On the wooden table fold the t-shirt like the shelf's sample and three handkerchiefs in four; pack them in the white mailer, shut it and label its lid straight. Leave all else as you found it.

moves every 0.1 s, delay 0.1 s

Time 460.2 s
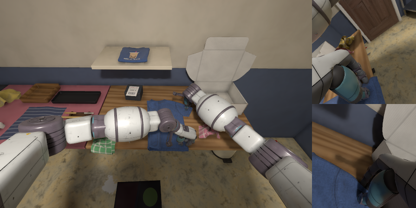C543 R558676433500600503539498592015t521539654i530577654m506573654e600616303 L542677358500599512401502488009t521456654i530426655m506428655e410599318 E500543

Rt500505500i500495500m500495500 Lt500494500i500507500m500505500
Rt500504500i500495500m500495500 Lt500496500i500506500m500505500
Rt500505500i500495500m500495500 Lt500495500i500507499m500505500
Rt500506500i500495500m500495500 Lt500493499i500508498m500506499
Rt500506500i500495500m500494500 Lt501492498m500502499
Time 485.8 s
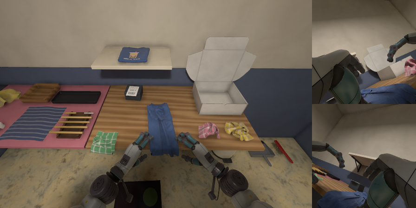C543 R535663341438551559468414541090t521503654i530613655m506613654e609647194 L492663341553552567474585455090t521497653i530387655m506387655e404652193 E500543

R499516489512493501500 L501517487511507500500
R496521491512498506500 L502523489512504496500
R494525492511502510500 L504527491512502491500e558512489
R491529492511505512500 L505529492512501489500e548510499
R491529493512506512500e449514502 L504529494512500489500e533508509
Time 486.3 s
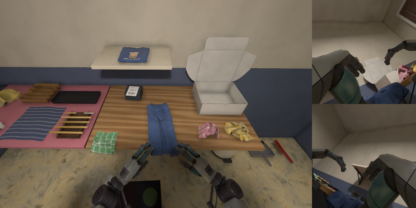C543 R533673336432530567477405520090t521503654i530613655m506613654e584655190 L493673335561530573480595477090t521497653i530387655m506387655e429657186 E500543

R490530494512506512500e462511509 L504531495512500489500e523508517
R491528495511505511500e474508514 L504529496512500490500e515508522
R492523497508504509500e482507515 L505524497509500492500e509506522
R495516498505503507500e489504512 L503515498506500494500e504504517
R497508500e495502507 L502508499503500497500e501502510
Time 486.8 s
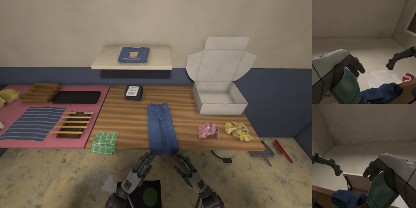C543 R529684333435507575495400505090t521503654i530613655m506613654e572659193 L495684333564507577495600495090t521497653i530387655m506387655e437660193 E500543

Re500501502
R500500501500500500500
hold
R500500500
hold
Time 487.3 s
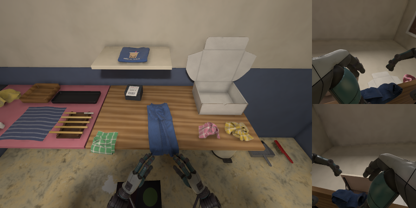C543 R529686333435505576497400504090t521503654i530613655m506613654e570660195 L495685333564505577497600496090t521497653i530387655m506387655e438660195 E500543

hold
L499500501
hold
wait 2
R500501507e509500507 L503501507e494501508
R500502515500500499500e517500515 L505502514e488502518
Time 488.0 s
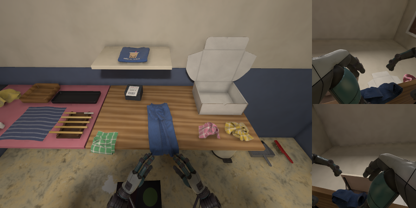C543 R529686334435505576497400504090t521503654i530613655m506613654e572660197 L495686334564505577497600496090t521497653i530387655m506387655e437660197 E500543

R501502525e523500525 L508503524e484502529
R500503530e517500530 L511504530e484502536
R499503532e507502532 L512503534e489502539
R497502531e500503529 L511502532
R497500525e504501524 L509500526
